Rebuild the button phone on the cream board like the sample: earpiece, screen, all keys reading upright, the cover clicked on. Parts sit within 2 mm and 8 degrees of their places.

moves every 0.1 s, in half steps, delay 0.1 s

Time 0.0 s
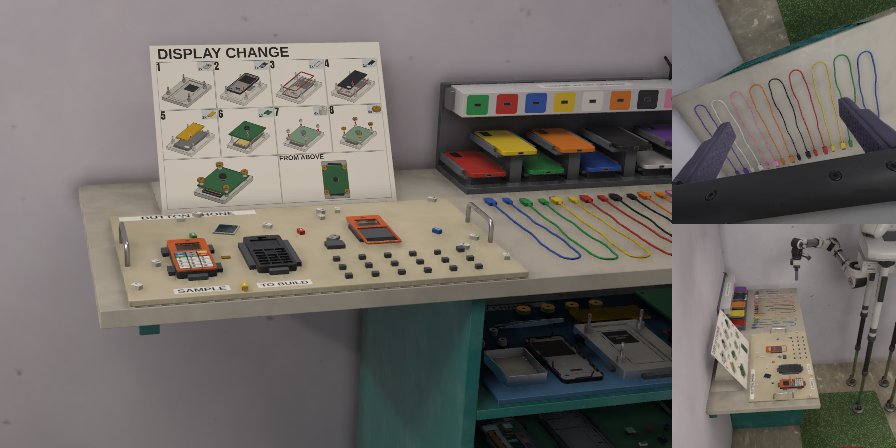C519 R652587674500600500401500486110e722552620

hold
B502501504
B507505513
B514510526
B521515539
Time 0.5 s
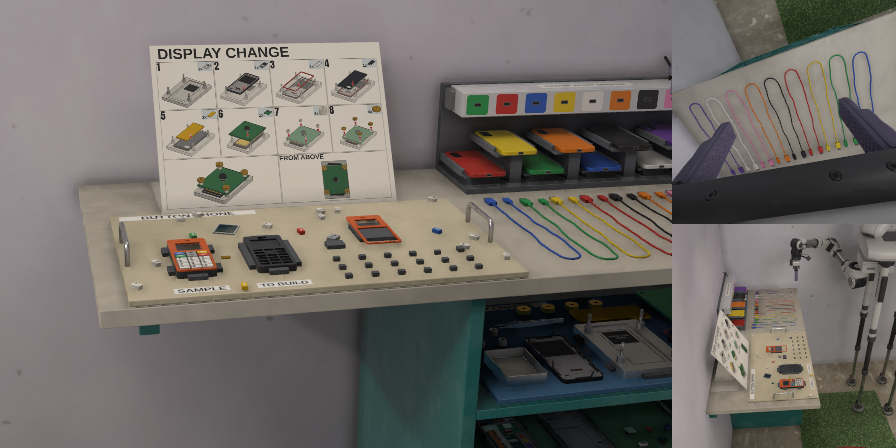C519 R647587675500600500401500483110e719552622

B527519551
B532523561
B536526568
B539529573
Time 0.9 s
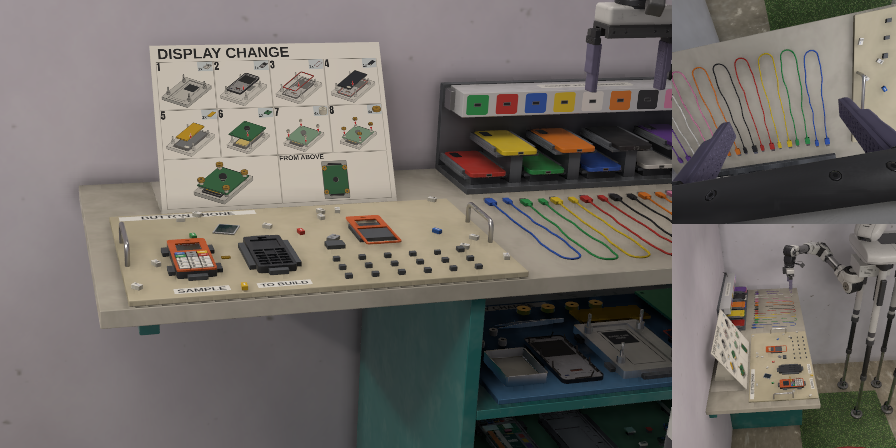C519 R611587680500600500405500468110e694552637

B540530575
B539529575
B537528572
B535526567
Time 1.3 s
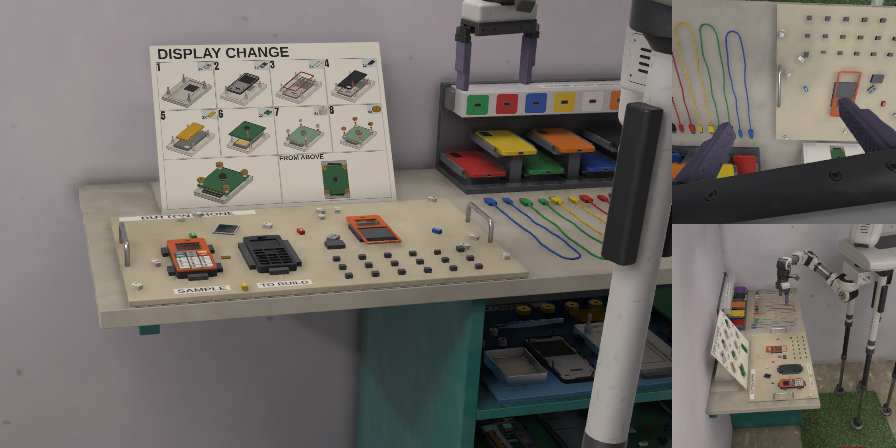C519 R560587679500600500414501448110e650552655

B531523560
B526519551
B521515539
B514510526
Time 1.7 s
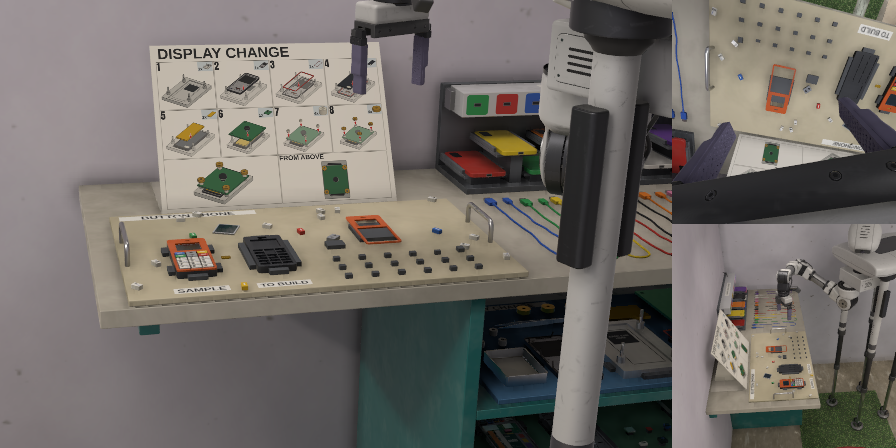C519 R522587669501600500424501435110e612552661

B507505513
hold
hold
hold
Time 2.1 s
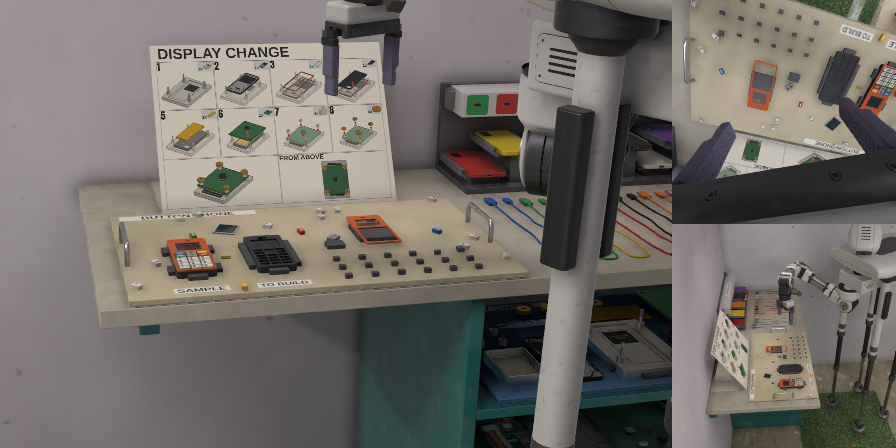C519 R514587667500600501427501432110e601552662

hold
hold
hold
R487520495500504500460
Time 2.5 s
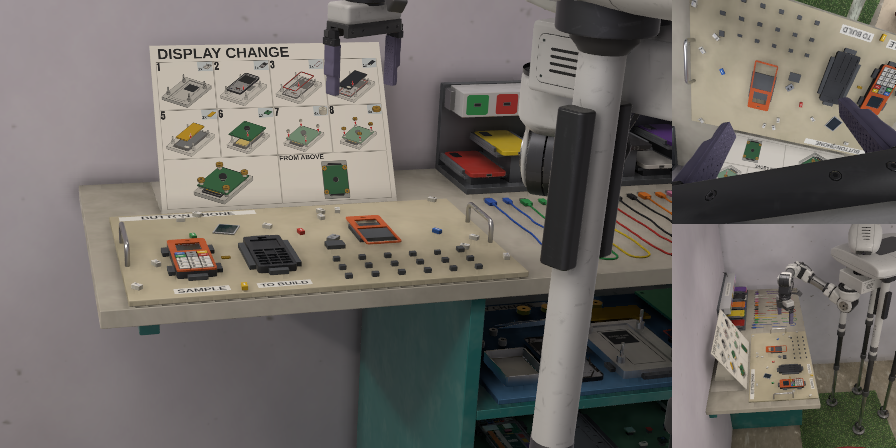C519 R514587667500600501426500432110e602552662

R469542491500510500460
R445572484500516500460
R429594477500522500500
R418610474500524500500
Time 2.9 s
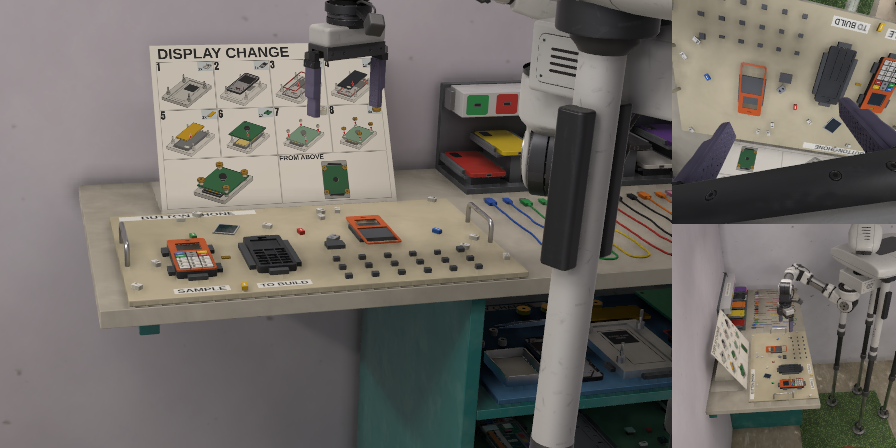C519 R506598664501600501421501439106e597554664

R414616473500526502460
R411618471500526502460
R411618471500526502460
R411618471500526502465
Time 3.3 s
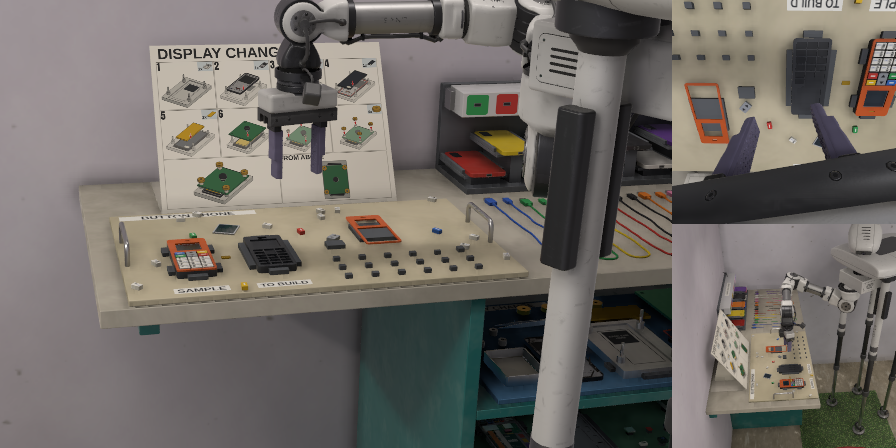C519 R488622659501600501411501455048e580562669

R412610473500528502500
R418574474500526500500
R427534478500522502500
R447510485500516502500
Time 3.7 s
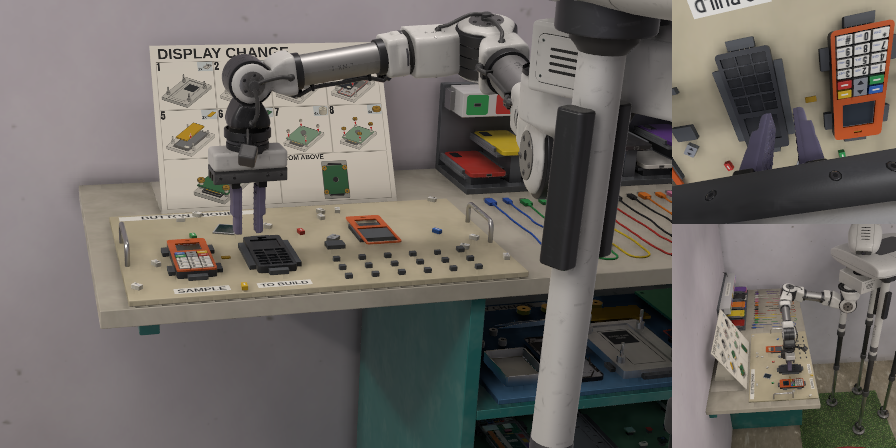C519 R470641653501600501404501472021e561571670

R467506491500510502500
R483504496
hold
hold
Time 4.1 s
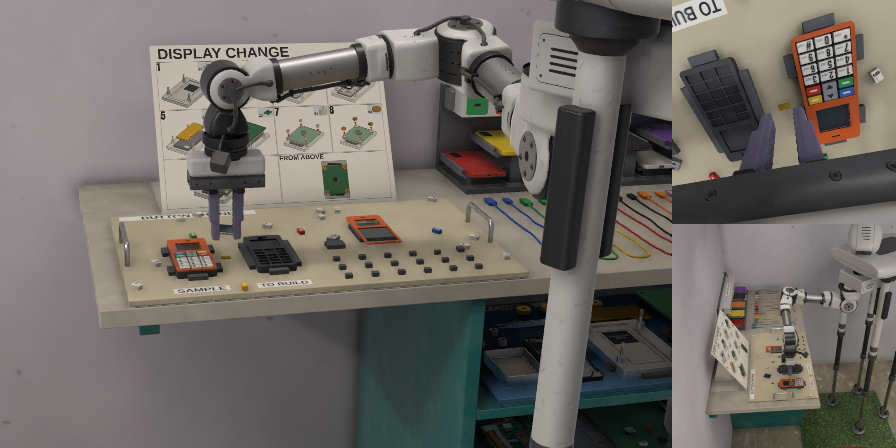C519 R464642651500600501402500478021e553573668

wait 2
R500514500500496500500
R500528500500492500500
R500534500500492500500
R500530502
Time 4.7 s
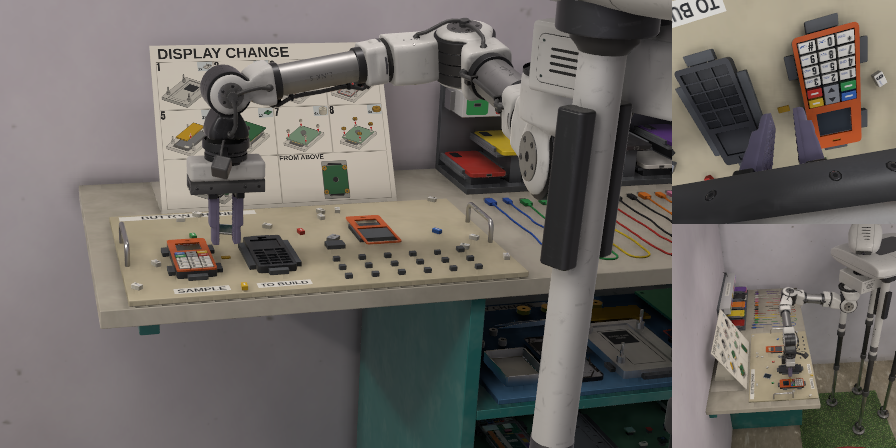C519 R464645651500600501403500475021e553574669

R500522500500498500500
R500514500
R500508500
hold
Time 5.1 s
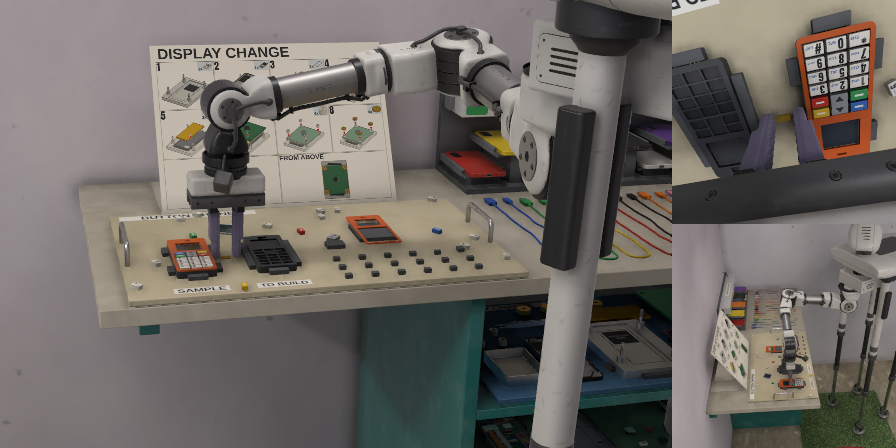C519 R464650651500600501404500473021e552577669

hold
R500500500500500500488
hold
hold
hold
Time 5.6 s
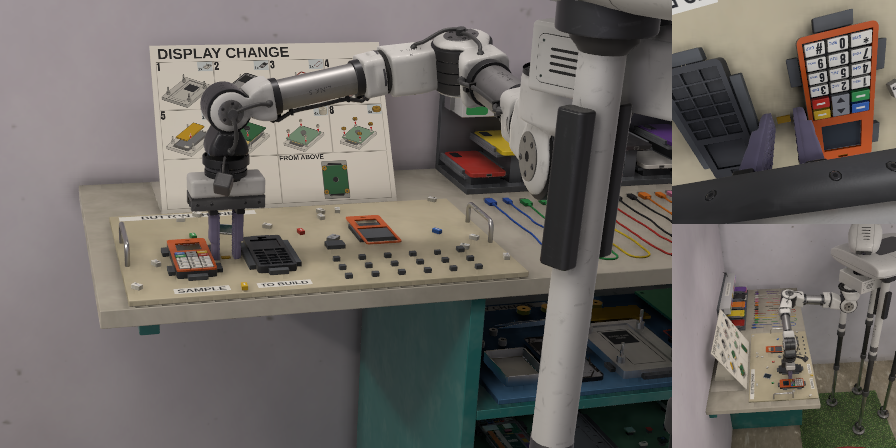C519 R464651651500600501404500473014e552577669

hold
hold
R500500500500500500496
R500500500500500500504
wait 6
R500488500
R503478503
R514472517
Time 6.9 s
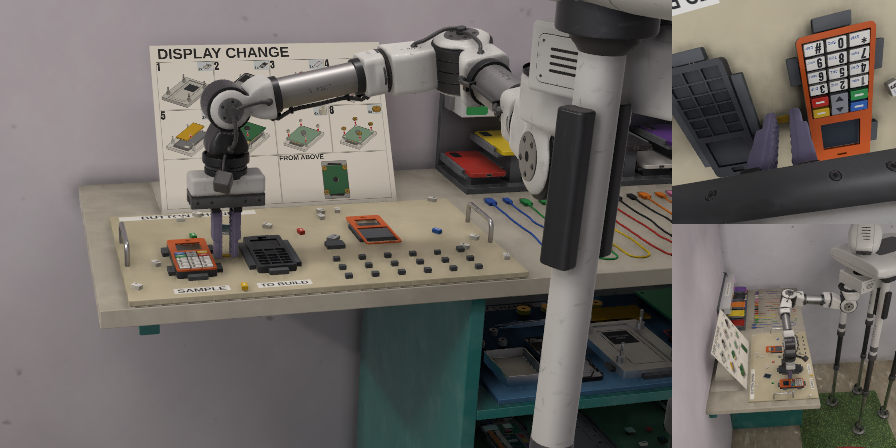C519 R464649652500600501404500473013e552576669

R528476535
R544484558
R553494570500502498500
R547504561
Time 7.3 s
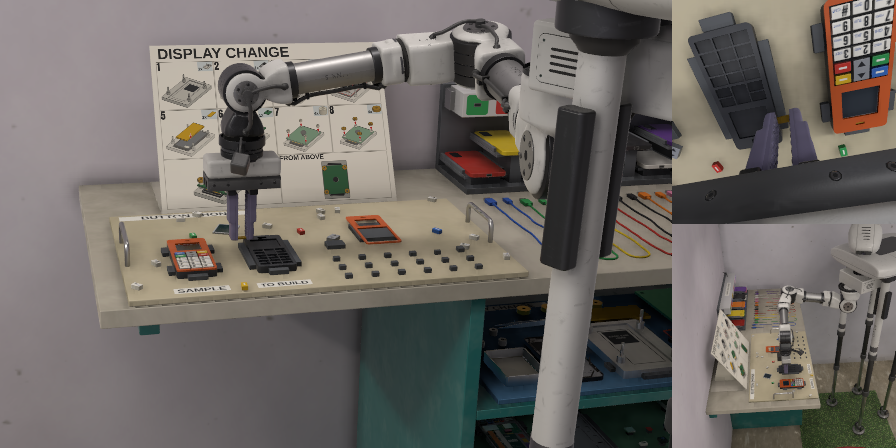C519 R471645660500600501404500473013e559574670

R534510541
R517510521
hold
hold
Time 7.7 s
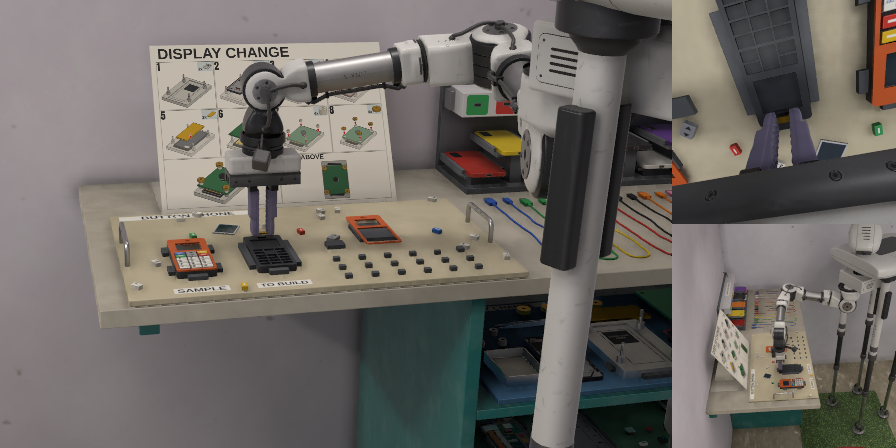C519 R477646668501600501403501474013e567574671

hold
R500504500
R500508500
R500510500
hold
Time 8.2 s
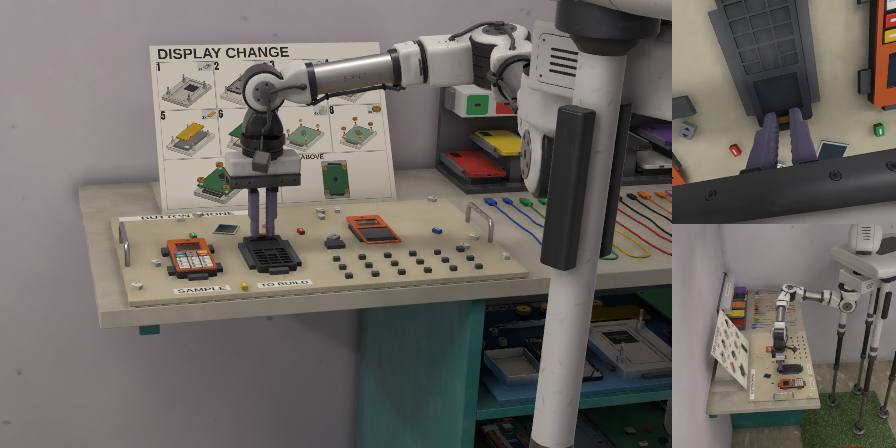C519 R477647668501600501403501474013e567575671

R500504500
hold
hold
R500500500500500500510
R500500500500500500507
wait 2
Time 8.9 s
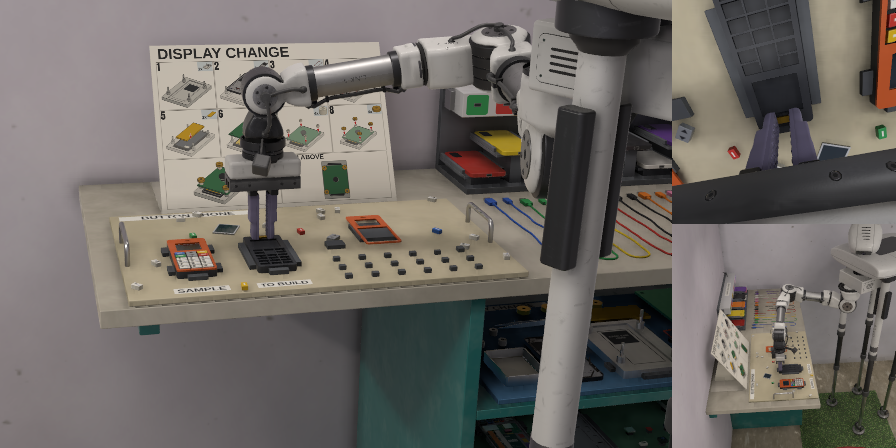C519 R477648668501600501403501474013e567575671

hold
hold
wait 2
R500490500
R498478500500500500525
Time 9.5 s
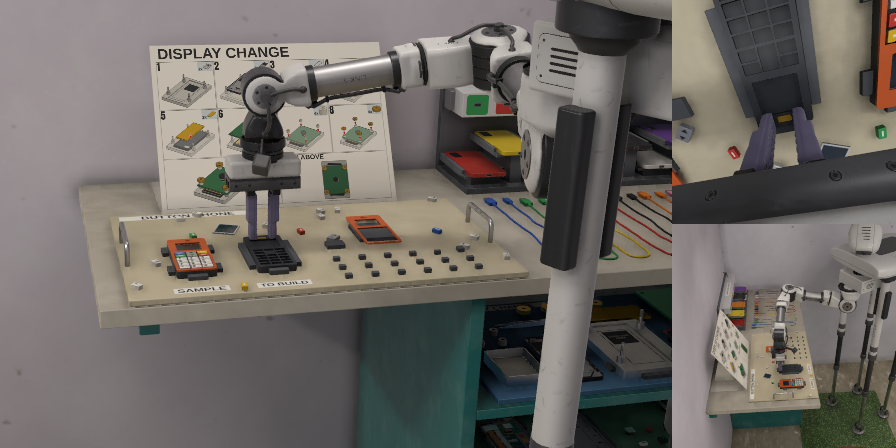C519 R477648668501600501403501474020e567575671

R490472509500506500500
R478472521500516500500
R463478537500528500500
R451486546500538500500
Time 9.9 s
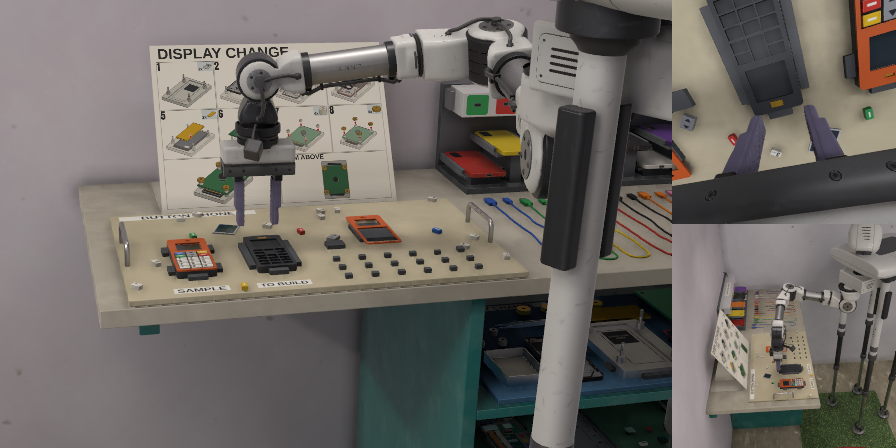C519 R474642671501600501402501482045e565573671

R448496551502540500500
R451504546502536500500
R463508535500528502500
R476508522500518502500
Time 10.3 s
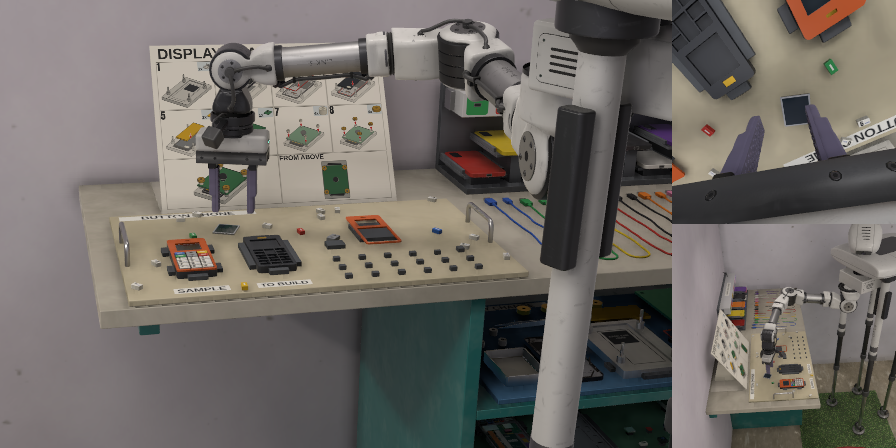C519 R464641681501600501400501508045e554574669

R491504512500510500500
R497502503
hold
R500500500
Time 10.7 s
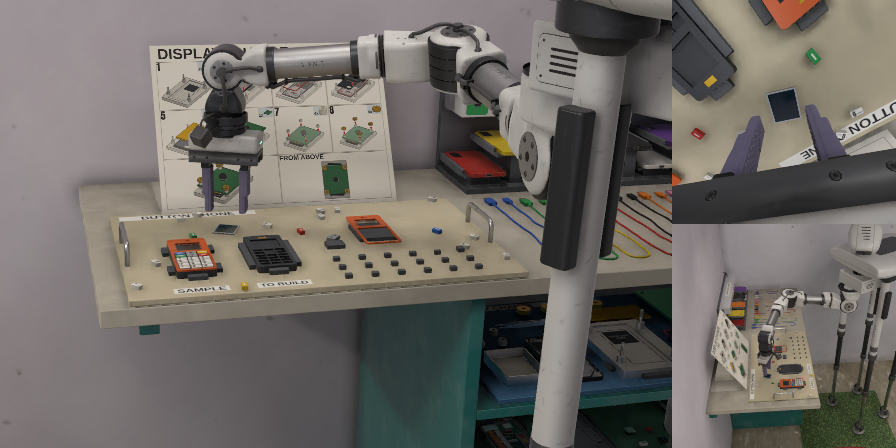C519 R462642683501600501401501515045e551575668

R500502502
R500514500
R500526500
R500532500
R500530500
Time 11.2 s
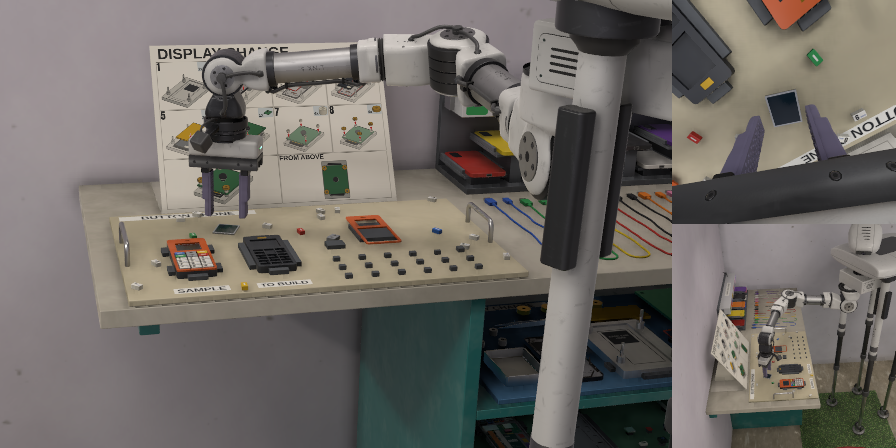C519 R462645683501600501401501515045e551577668

R500522500
R500514500
R500506500
hold
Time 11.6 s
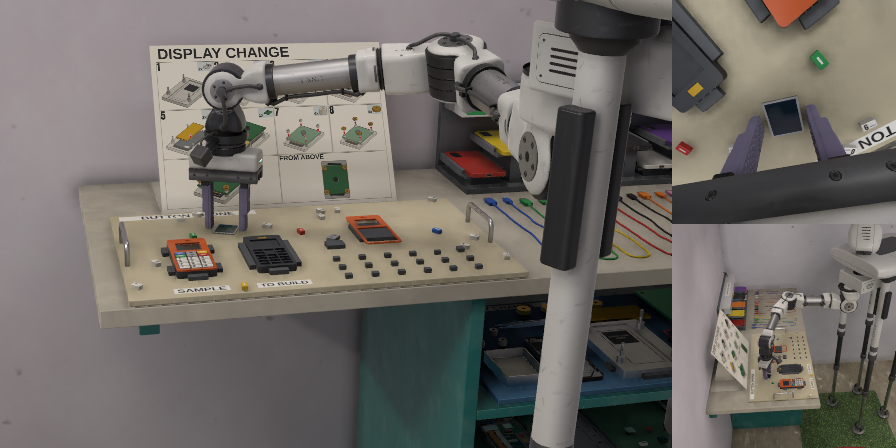C519 R462650683501600501401501515045e550579669

R500500500500500502485
hold
R500500500
hold
